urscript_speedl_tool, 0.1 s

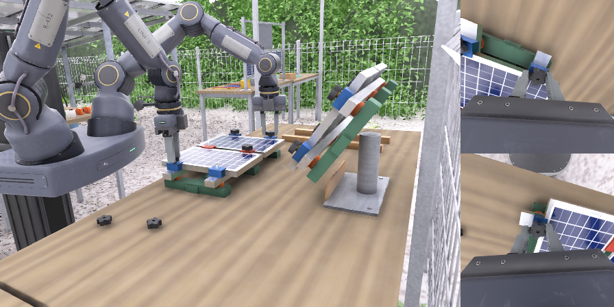R -172 270 908, 0 100 0, 18 0 98, 31. L 123 270 1148, 0 100 0, 98 0 -21, 31. Base. Camera 362, -2 29 96, 100 5 0

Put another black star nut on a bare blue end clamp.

speedl(in_tool([0.000, 0.000, 0.000, 0.00, -0.01, 2.12]), a=5) # right
rq_move(254) # right
speedl(in_tool([0.000, 0.000, 0.000, -0.02, -0.03, 2.10]), a=5) # left
rq_move(254) # left
set_base([0.000, 0.000, 0.00])
